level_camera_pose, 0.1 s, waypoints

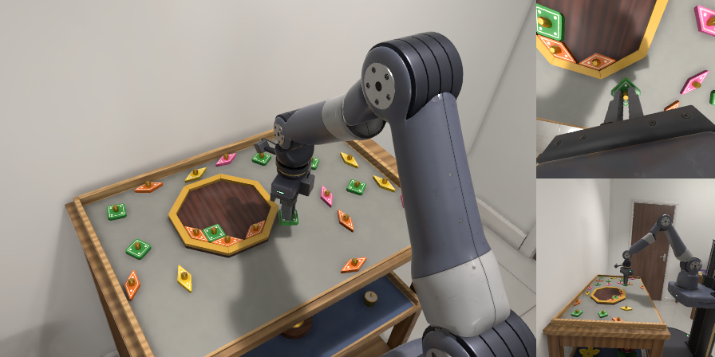R 76 757 727, 1 100 0, 41 0 91, 12. Base. Camera 831, 3 67 74, 100 -4 0
R519689432501600500541500591012 B500500500

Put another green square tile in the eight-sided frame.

R511690431500600500549500587007 B501499501
